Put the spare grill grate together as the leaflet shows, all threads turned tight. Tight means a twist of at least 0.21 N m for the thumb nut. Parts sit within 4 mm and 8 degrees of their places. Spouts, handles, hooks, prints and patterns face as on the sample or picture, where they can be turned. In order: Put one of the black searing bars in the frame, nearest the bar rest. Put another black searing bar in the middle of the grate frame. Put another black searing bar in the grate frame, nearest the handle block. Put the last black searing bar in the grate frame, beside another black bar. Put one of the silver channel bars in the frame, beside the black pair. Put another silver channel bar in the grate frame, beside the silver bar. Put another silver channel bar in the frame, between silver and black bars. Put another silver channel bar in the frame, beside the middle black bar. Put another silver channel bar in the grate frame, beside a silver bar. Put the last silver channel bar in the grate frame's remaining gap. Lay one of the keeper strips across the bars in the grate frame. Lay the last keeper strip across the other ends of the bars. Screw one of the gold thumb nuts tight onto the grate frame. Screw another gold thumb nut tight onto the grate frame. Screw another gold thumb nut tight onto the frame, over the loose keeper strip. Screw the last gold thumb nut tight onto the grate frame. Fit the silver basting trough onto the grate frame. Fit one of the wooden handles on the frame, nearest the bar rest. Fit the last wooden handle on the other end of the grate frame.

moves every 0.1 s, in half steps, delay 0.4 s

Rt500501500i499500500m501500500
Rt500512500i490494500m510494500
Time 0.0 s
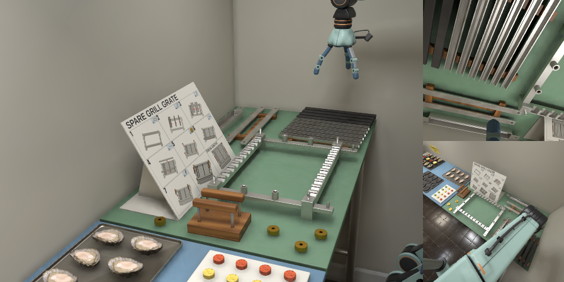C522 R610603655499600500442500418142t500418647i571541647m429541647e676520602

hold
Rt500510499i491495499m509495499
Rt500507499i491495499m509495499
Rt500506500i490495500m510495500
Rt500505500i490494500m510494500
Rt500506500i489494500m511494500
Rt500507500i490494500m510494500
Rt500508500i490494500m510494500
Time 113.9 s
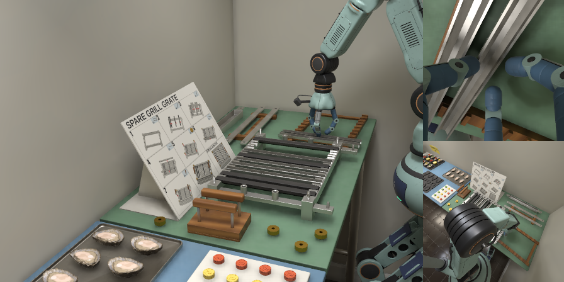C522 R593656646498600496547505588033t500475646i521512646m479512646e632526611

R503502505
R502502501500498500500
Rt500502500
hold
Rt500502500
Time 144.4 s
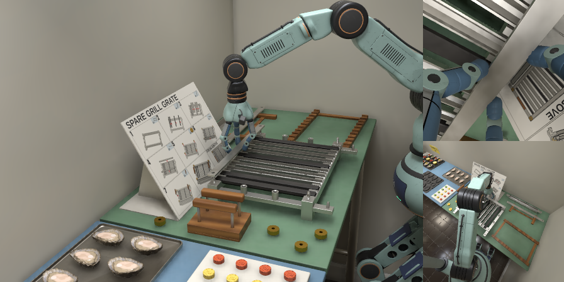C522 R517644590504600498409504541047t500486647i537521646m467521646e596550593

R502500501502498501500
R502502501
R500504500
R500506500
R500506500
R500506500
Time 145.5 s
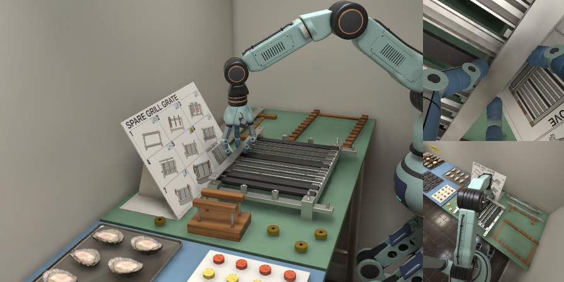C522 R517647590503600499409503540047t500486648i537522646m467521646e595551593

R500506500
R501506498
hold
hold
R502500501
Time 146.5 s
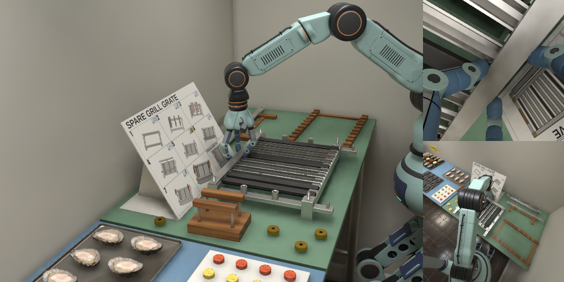C522 R517650590503600499409503540048t500486648i537522646m467521646e595552593

R500494500498498499500t500466498i523512500m476511500
R498488499t500466499
R500486500500500500500t500480500i508505500m491504500
R500484503t500494500i497499500m502498500
R504478508i492496500m507496500
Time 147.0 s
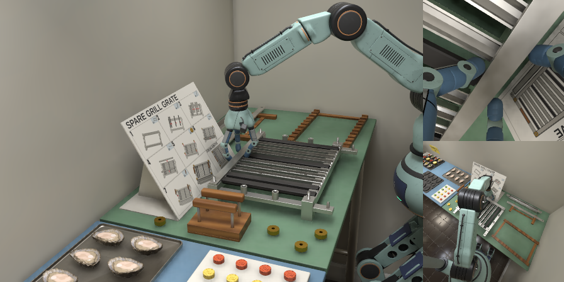C522 R518649590503600499409503541066t500474647i543525646m460525647e595551593

R511478527i491495500m508495500
R525484554i492495500
R536492579
R543496592i497498500
R544500598502500501500
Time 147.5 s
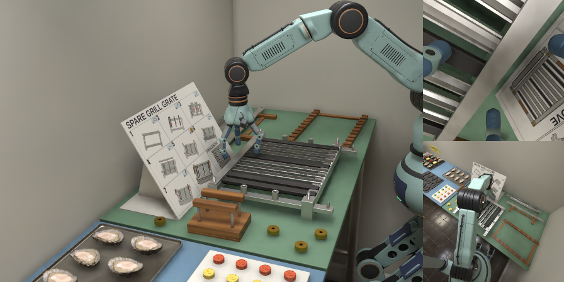C522 R518645592503600499409503540097t500448647i552530647m450529647e597549594

R543500599
R540500603
R534500603
R526500607502500501500
R519500606
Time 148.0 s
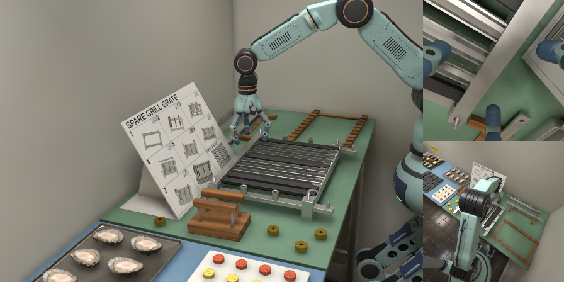C522 R528643615502600499409502541089t500448647i546526647m454526647e604542603

R514500607
R504500606
R498500607
R492502607502500501500
R487502608
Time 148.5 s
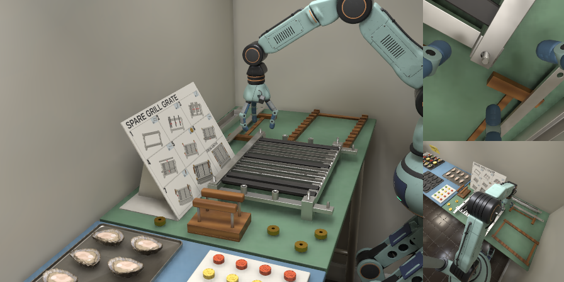C522 R536643644501600499409502540089t500448647i546526647m454526647e606544615

R484502608
R486506599502502501500
R487512588
R491518565502500501500
R494524536
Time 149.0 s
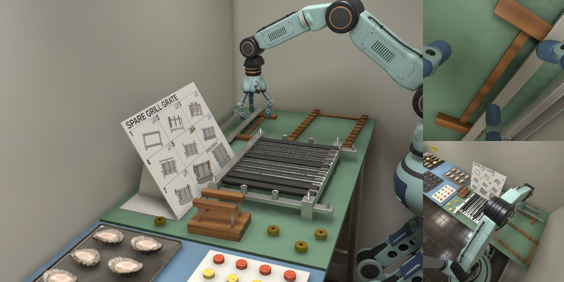C522 R534643673501600499409501540089t500448647i546526647m454526647e601556630

R497522516
R499512504502500501500
hold
hold
R498510499
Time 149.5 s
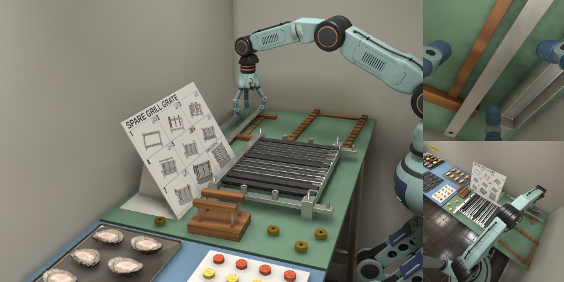C522 R531648691501600499409501541089t500448647i546526647m454526647e598569639

R497524500
R496536502
R494540501
R497534500
R500524500
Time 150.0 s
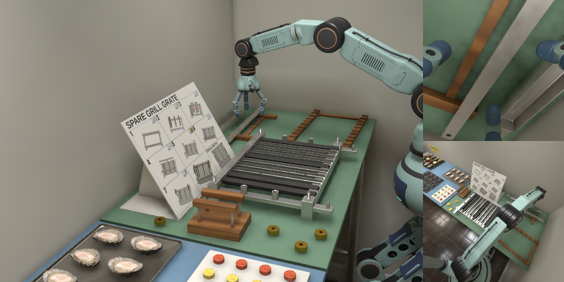C522 R531650691500600500409500541089t500448647i546526647m454526647e598570640

R500520500
R500516500
R500510500
hold
hold
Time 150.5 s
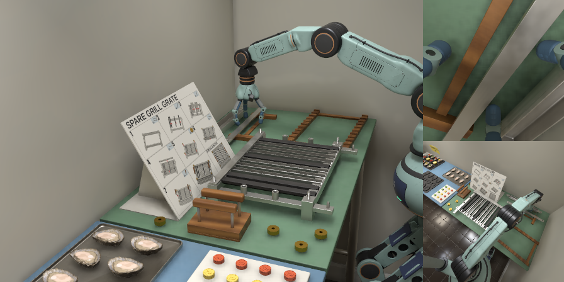C522 R530658692500600500409500541089t500448647i546526647m454526647e596574640

Rm501499500
Rt500504500i496497500m504497500
hold
Rt500505500i496497500m504498500
Rt500505500i501500500m504497500
Rt500505500m504497500
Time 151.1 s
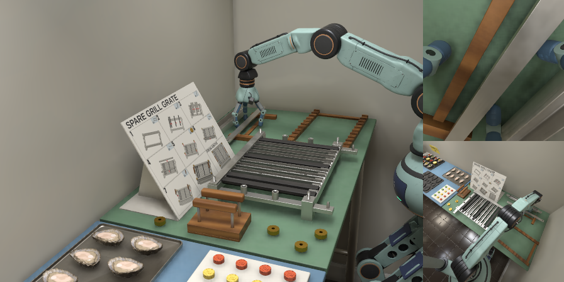C522 R530660692500600500409500541087t500449647i545526647m455526647e596574641

Rt500505500m504497500
Rt500505500m504497500
Rt500505500m504497500
Rt500506500m504497500
Rt500506500m500499500
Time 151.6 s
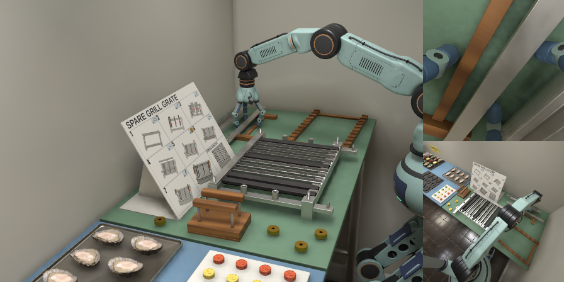C522 R530660692500600500409500541079t500457647i544525647m459524647e596574641

Rt500506499
Rt500506499
Rt500505500
Rt500504500
Rt500504500
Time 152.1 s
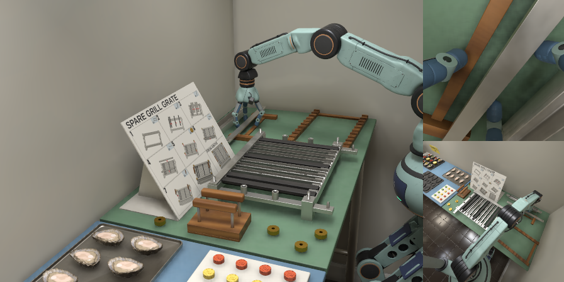C522 R530660692500600500409500541072t500465647i544525647m460524647e596574641

Rt500505500
hold
Rt500504500
Rt500504500
Rt500504500
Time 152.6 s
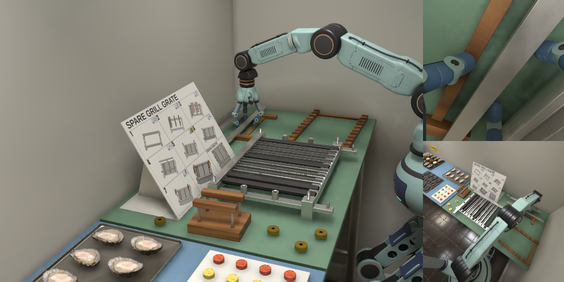C522 R530660692500600500409500541067t500473646i544525647m460524647e596574641

Rt500504500
Rt500504500
Rt500504500
Rt500504500
Rt500504500
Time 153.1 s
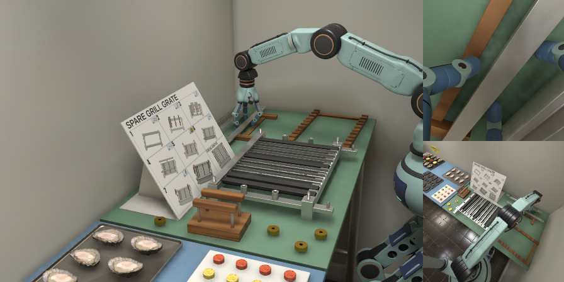C522 R530660692500600500409500541063t500479646i544525647m460524647e596574641

Rt500504500
Rt500504500
Rt500505500
Rt500502499i496498500m503497499
Rt500505497i491495499m509494498
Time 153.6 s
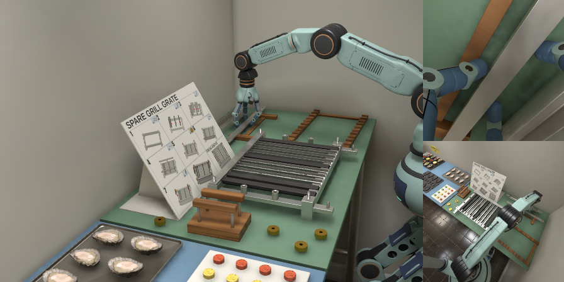C522 R530660692500600500409500541059t500486646i544525647m460524647e596574641

Rt500508495i486492498m514491497
Rt500509495m512491497
Rt500512495i492492499m510490498
Ri495492499m506490498
Rt500511495i496492499m505489498
Rt500511495i497491499
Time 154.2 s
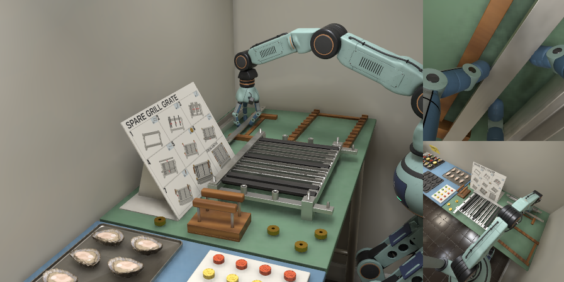C522 R530660692500600500409500541047t500488646i535523646m467523646e596574641

R500498500
R500492500m504488498
R500482500
R500476500
R500472500i498491499m504489499
R500462500
R503452497i499490499m503489499
R507438485
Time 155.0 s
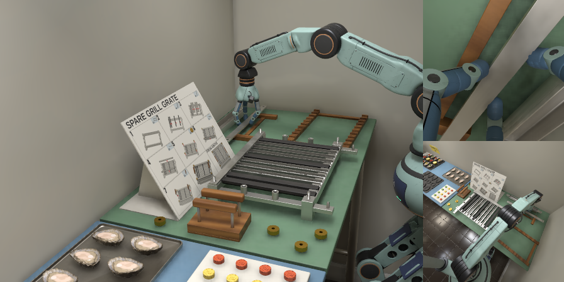C522 R530658692500600500409500541047t500487647i535522646m467521646e596573640

R513428469
R524446439
R535470413t500514493i500491499
R541488402
R541494402498500499500
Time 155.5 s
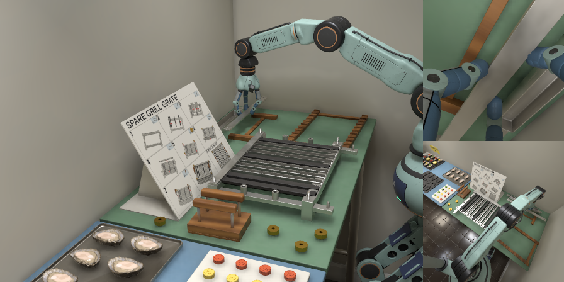C522 R531644688500600500409500541047t500486647i536521646m467520647e599565637

R541496402
R541496402
R541496402
R541496402498500499500
R541496402
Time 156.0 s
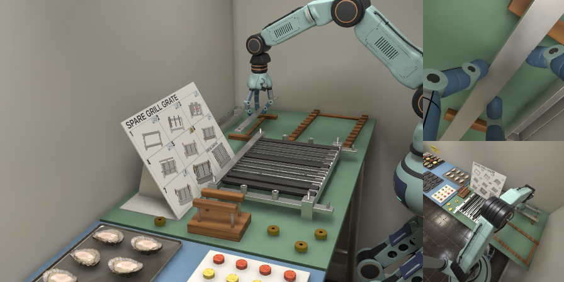C522 R542641663500600500409500541047t500486647i536521646m467521647e609543621

R540496401497500497500
R541496399
R543498401
R541496402
R540496404498500499500
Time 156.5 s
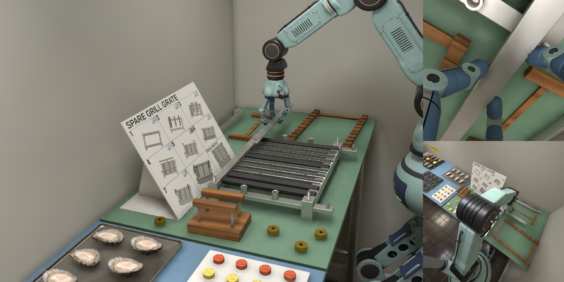C522 R554641636501600500409501541047t500486647i536521646m467520647e620531607

R540496401
R540498401
R540498404498500499500
R540496404
R540496404497500497500
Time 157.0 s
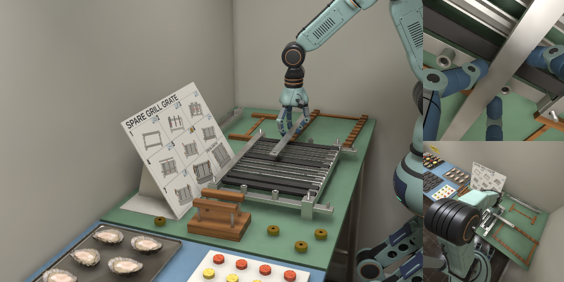C522 R565641609501600499409501541047t500486647i536521646m467520647e632525597

R541496402
R540498401
R539498405498500499500
R534498414
R531498424
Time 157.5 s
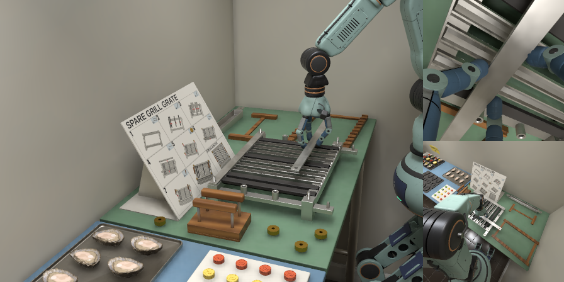C522 R577641582502600499409502541047t500486647i536521646m467520647e640521593

R520498447
R512500466
R507500482
hold
hold
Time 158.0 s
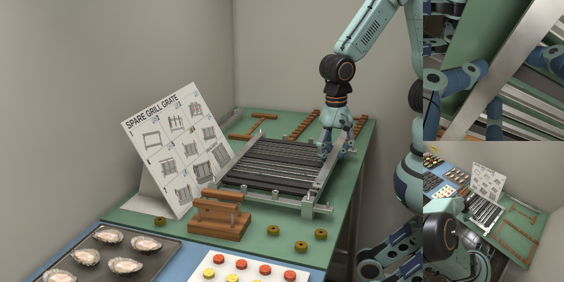C522 R586641561502600499409503541047t500486647i536521646m467520647e642521590

hold
R488498505
R477500512
R469500516502500501500
R466500516
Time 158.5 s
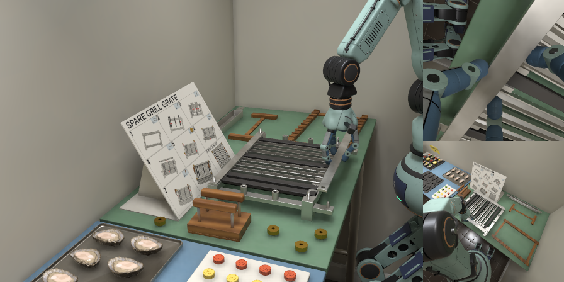C522 R587642558503600498409503541047t500486647i536521646m467520647e642521590

R474506513
R485510509
hold
R499500502502500501500
hold
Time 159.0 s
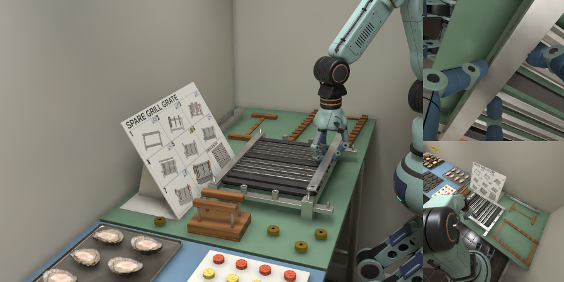C522 R580643562503600499409503541047t500486647i536521646m467520647e637522589

hold
hold
R500498500
R500500497
R500504497
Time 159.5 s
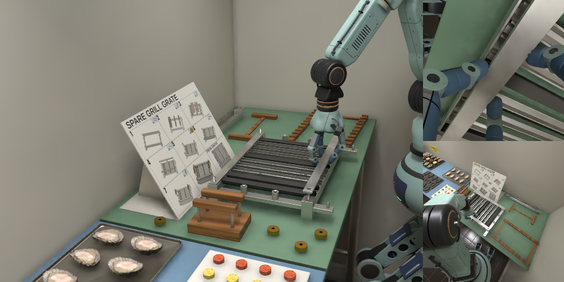C522 R579644562502600499409502541047t500486647i536521646m467520647e636523588

R500506500
R502506501
R500506500
R500508500
R500508500
R500508500
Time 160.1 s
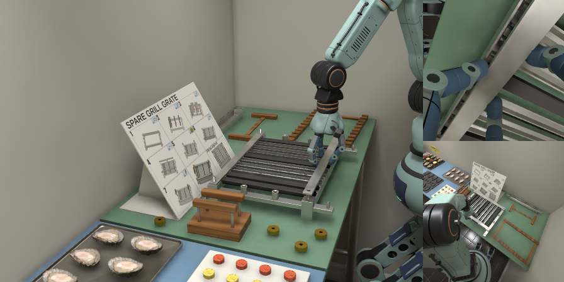C522 R579646562502600499409502541047t500486647i536521646m467520647e635523588

R500508500
R502508501
R502506501
R500502500
hold
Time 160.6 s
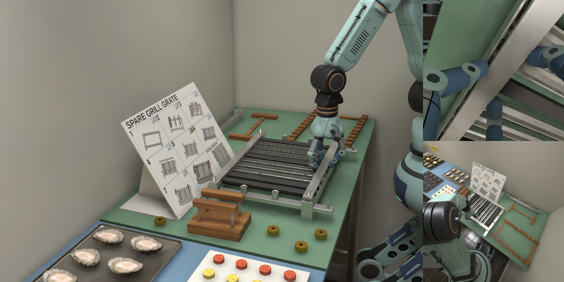C522 R579649562502600499409502541047t500486647i536521646m467520647e633524587

hold
R500500500t499511495i499496500m504494499
Rt500504499i500498500m501497500
Rt500499500i501500500m499500500
Rt500497500i503501500m497501500
R500494500t500495499i505502500m495502500
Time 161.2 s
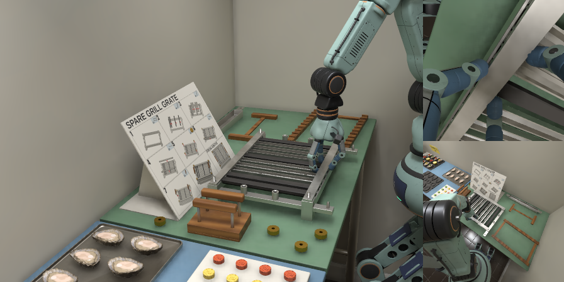C522 R579650562502600499409502541047t500486647i536521646m467521647e632524587

R500490500t500472498i516508500m484507500
R500488500t500473499i518510500m482508500
R500488500t500476499i516508500m487506500
R500486500t500490499i505502499m497501499
R500482500t500496500i496498500m504497500
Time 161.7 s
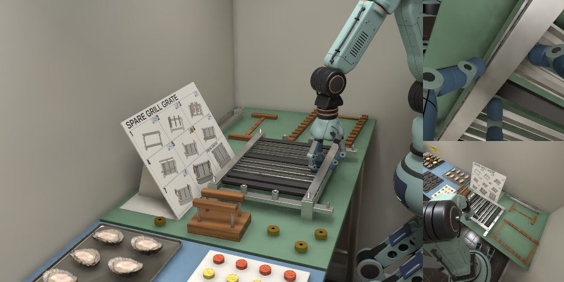C522 R579649562502600499409502541063t500475648i541524647m461524647e633524587

R500478500i492496500m507496500
R500478500i491495500m507496500
R500486500i491495500
hold
hold
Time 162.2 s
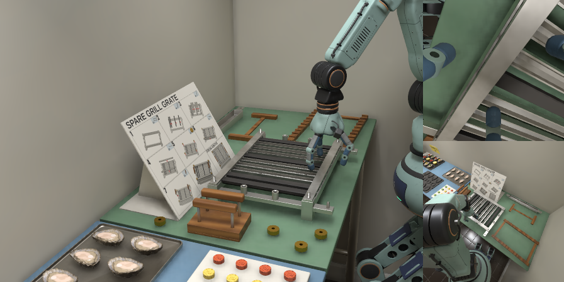C522 R579644562502600499409502541091t500452647i551529647m453527647e636523588

hold
R497494487t500506500i495497500m505497500
R492488475500496500500t500512500i490494500m510494500
R489488466500480500500t500512500i490494500m511494500
R487494459500458500500t500512500i490494500m511494500
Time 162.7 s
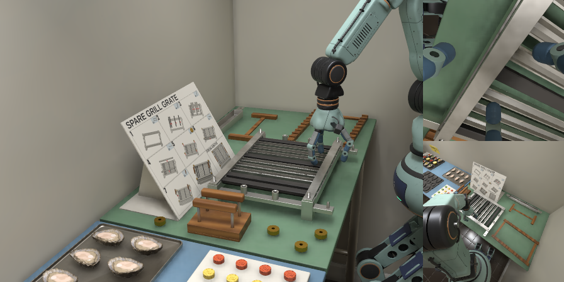C522 R579643562502600499409502541081t500452647i542524647m458524647e637522589

R486498447500432500500t500506500i491495500m509495500
R483498439498414499500t500506500i496497500m505497500
R480500427497408500500t500501500i499499500m501499500
R478502420497408500500t500505498i495497498m505497498
R476502413497406500500t500501500i499500500m501500500
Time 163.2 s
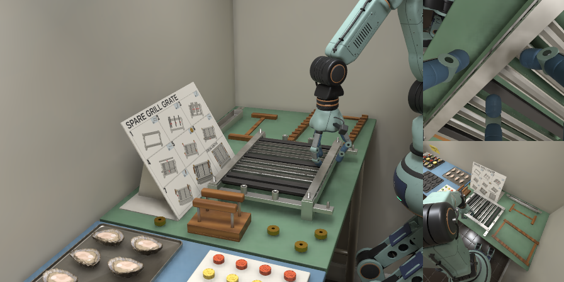C522 R576640552502600500401502511049t500468647i529517647m472516647e634524585

R476500413497406500500t500504499i496498499m505497499
R477500414497406500500t500506499i493496498m507496498
R476500413497406500500t500499500i500500501m499500500
R476502413499406502500
R476502416499406502500t500496501
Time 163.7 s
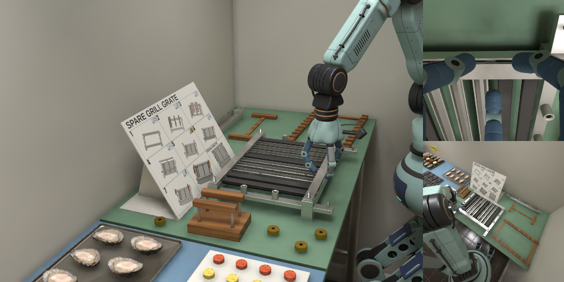C522 R570640530502600501428502430040t500472646i525514646m476514646e625529575

R478502420497406500500
R479504428497406500500
R483510445497420500500
R489518457497436500500
R491534464497464500500
